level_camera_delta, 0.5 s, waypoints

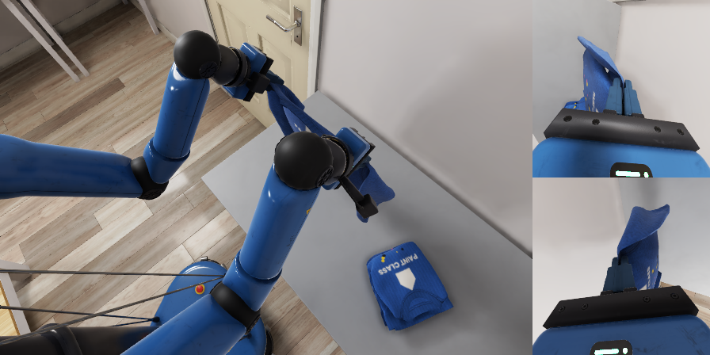R 130 513 282, 51 75 41, -59 66 -47, 3. L -30 512 482, 51 76 41, 59 -66 47, 7. Base. Camera 985, -8 90 44, 100 9 0

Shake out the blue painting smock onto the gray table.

R549412539511500485499 L548412539512500486499 B501500500
